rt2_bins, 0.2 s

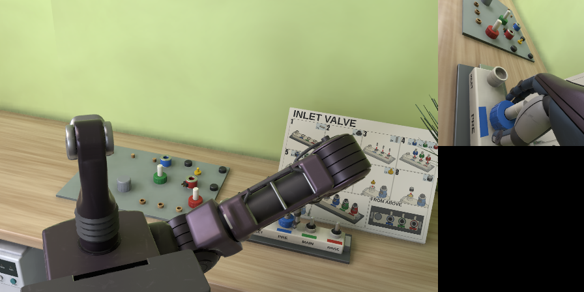R 296 -510 61, 2 -1 -100, 98 21 2, 47, tips 12 9 104, 20 69 106, 5 69 105, -8 34 55, -18 33 50. Base. Camera -581 62 877, 79 -33 -51, -36 -93 5

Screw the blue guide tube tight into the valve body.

0 128 128 128 127 128 205 106 128 128 128 128 128 128 128 128 128 128 128 128 128 128 128 128 128 128
